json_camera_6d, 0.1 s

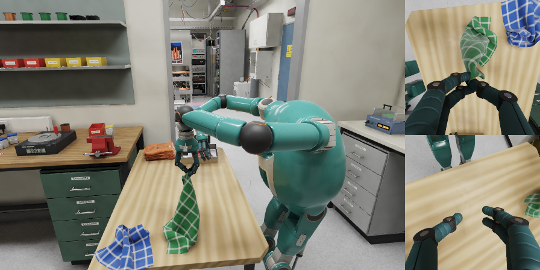R 27 119 1255, 25 97 -4, -32 5 -95, 35, tips 0 -27 146, 12 25 147, -12 26 147. L -59 147 923, 2 95 32, -100 0 5, 0, tips 0 2 141, 12 -9 145, -12 -1 143. Base. Camera 668, -2 -95 -32
{"right": {"position": [0.027, 0.119, 1.255], "rotation": [0.913, -0.249, -0.323, -0.322, 0.045, -0.946], "gripper": 0.035, "thumb": [0.000, -0.027, 0.146], "index": [0.012, 0.025, 0.147], "middle": [-0.012, 0.026, 0.147]}, "left": {"position": [-0.059, 0.147, 0.923], "rotation": [-0.041, 0.324, -0.945, -0.999, 0.005, 0.045], "gripper": 0.000, "thumb": [0.000, 0.002, 0.141], "index": [0.012, -0.009, 0.145], "middle": [-0.012, -0.001, 0.143]}, "base": [0.000, 0.000, 0.000]}

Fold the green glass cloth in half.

{"right": {"position": [0.019, 0.116, 1.251], "rotation": [0.863, -0.321, -0.391, -0.415, -0.008, -0.910], "gripper": 0.037, "thumb": [0.000, -0.027, 0.145], "index": [0.012, 0.026, 0.147], "middle": [-0.012, 0.026, 0.147]}, "left": {"position": [-0.060, 0.125, 0.918], "rotation": [-0.042, 0.324, -0.945, -0.999, 0.005, 0.046], "gripper": 0.000, "thumb": [0.000, -0.017, 0.128], "index": [0.012, 0.014, 0.133], "middle": [-0.012, 0.013, 0.135]}, "base": [0.000, 0.000, 0.000]}
